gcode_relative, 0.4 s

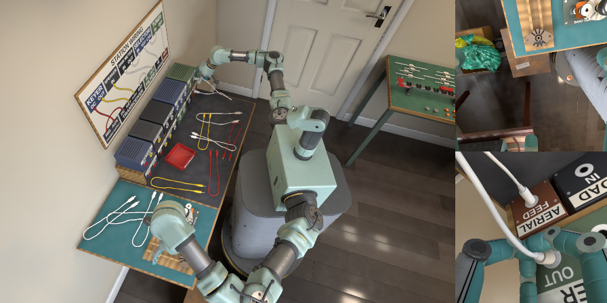R 400 -713 116, 47 -19 -86, 88 18 43, 0, tips 0 0 132, 10 -3 131, -9 1 132. L 455 280 312, 0 0 -100, 0 -100 0, 142, tips 0 82 147, 71 -41 147, -71 -41 147. Base. Camera 359 513 1190, -8 -56 -83, -100 6 5

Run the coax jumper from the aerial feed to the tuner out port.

T1 G91 G1 X0.5 Y2.4 Z-1.4 A0.0 B0.0 C0.0 S24.2
